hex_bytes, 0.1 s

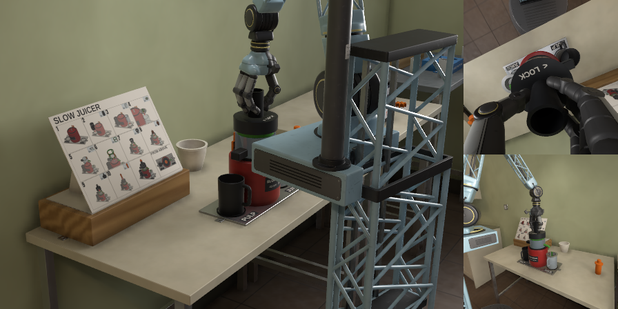R 84 634 2150, -3 100 -2, -88 -4 -48, 44, tips 0 -29 175, 30 19 175, 0 38 179, -30 22 176. Base. Camera 957, 0 35 94, 100 0 0

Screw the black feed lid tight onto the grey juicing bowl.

7FB7FD84A800800800CF2800800800800800800800800800800800800800800800
